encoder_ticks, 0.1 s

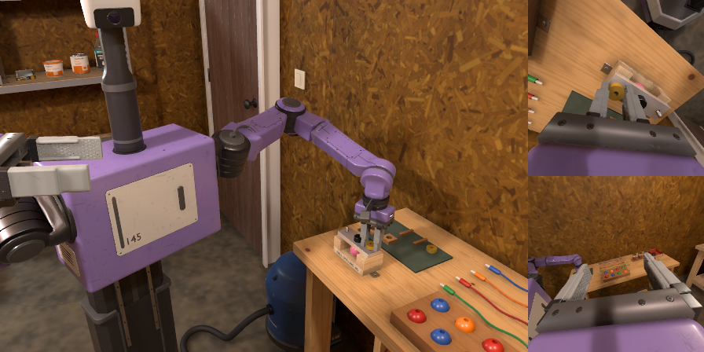R joints 148 98 82 130 127 53 -31, 369 -203 571, 52 85 -7, 86 -52 4, 94. L joints 69 108 95 114 64 88 -104, 336 523 91, 0 0 -100, -100 -9 0, 27. Torso joints 814. Base. Camera 841 -365 757, -66 63 -42, 70 72 -2
3728,3159,2976,3531,3487,2656,1692,94,2833,3278,3129,3351,2777,3045,869,27,814,0,0,2048

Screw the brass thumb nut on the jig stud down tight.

3729,3160,2976,3531,3488,2658,1692,94,2810,3281,3147,3354,2785,3037,446,0,813,0,0,2048
